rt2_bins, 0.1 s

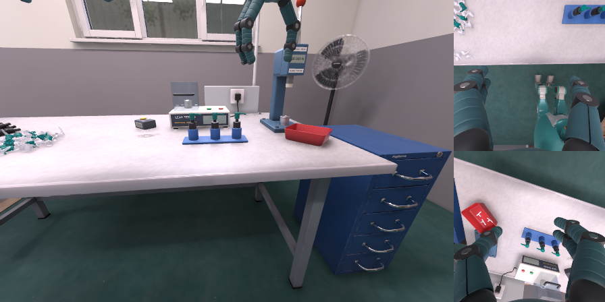R 565 -108 243, 8 -5 -100, -39 92 -8, 85, tips 0 -54 146, 12 48 147, -12 48 147. L 568 267 340, 0 0 -100, 0 -100 0, 126, tips 0 75 145, 12 -74 147, -12 -74 147. Camera 177 -4 189, 92 -4 -38, -5 -100 0

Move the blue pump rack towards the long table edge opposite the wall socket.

0 137 135 126 125 126 142 97 128 128 128 128 129 127 128 130 127 128 128 128 128 128 128 0 128 128 128 128 128 128 128 128 128
